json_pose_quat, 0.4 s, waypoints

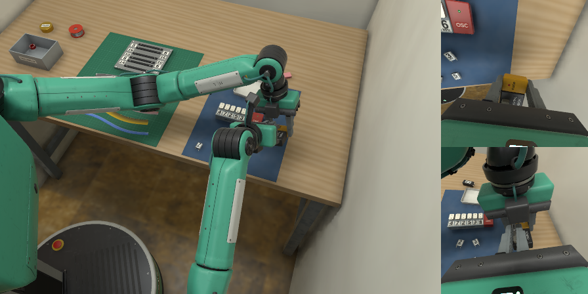R 728 116 169, 64 51 -57, 75 -57 33, 8. L 770 124 118, 14 -33 -93, 76 -57 32, 44. Camera 474 -360 896, 13 52 -85, 97 -26 -1
{"right": {"position": [0.728, 0.116, 0.169], "rotation": [0.058, -0.757, -0.460, -0.459], "gripper": 0.008}, "left": {"position": [0.770, 0.124, 0.118], "rotation": [0.183, 0.886, 0.427, -0.009], "gripper": 0.044}}

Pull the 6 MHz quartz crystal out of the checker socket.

{"right": {"position": [0.705, 0.093, 0.181], "rotation": [0.058, -0.757, -0.460, -0.460], "gripper": 0.000}, "left": {"position": [0.773, 0.127, 0.116], "rotation": [0.180, 0.906, 0.384, -0.006], "gripper": 0.034}}
